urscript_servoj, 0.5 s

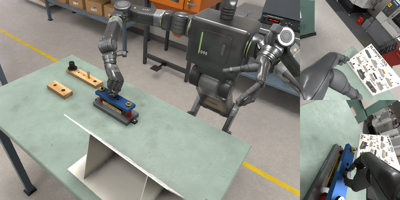R joints 99 76 -109 108 111 -40 -69, 450 -306 107, 39 -6 -92, 17 99 0, 9, tips 15 30 124, 15 62 125, 6 45 63, -10 43 56, -22 42 51. L joints 69 59 -25 138 69 -103 144, 405 214 370, 57 -68 -47, -55 -73 40, 96, tips 15 12 123, 21 -106 124, 4 -106 125, -13 -107 122, -28 -104 102. Torso joints 346. Base. Camera 1087 369 816, -63 -45 -63, -61 79 5
servoj([1.7221, 1.3331, -1.9084, 1.8897, 1.9338, -0.6965, -1.2016]) # right
rq_move(232) # right
set_thumb([0.015, 0.030, 0.124]) # right
set_index([0.015, 0.062, 0.125]) # right
set_middle([0.006, 0.045, 0.063]) # right
set_ring([-0.010, 0.043, 0.056]) # right
set_little([-0.022, 0.042, 0.051]) # right
servoj([1.2001, 1.0352, -0.4394, 2.4143, 1.1963, -1.7920, 2.5216]) # left
rq_move(0) # left
set_thumb([0.015, 0.012, 0.123]) # left
set_index([0.021, -0.106, 0.124]) # left
set_middle([0.004, -0.106, 0.125]) # left
set_ring([-0.013, -0.107, 0.122]) # left
set_little([-0.028, -0.104, 0.102]) # left
set_torso([0.346])
set_base([0.000, 0.000, 0.0000])

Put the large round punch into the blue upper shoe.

servoj([1.7076, 1.3311, -1.9070, 1.8865, 1.9324, -0.6855, -1.2083]) # right
rq_move(255) # right
set_thumb([0.016, 0.044, 0.120]) # right
set_index([0.018, 0.049, 0.121]) # right
set_ring([-0.011, 0.043, 0.056]) # right
set_base([0.000, 0.000, -0.0004])
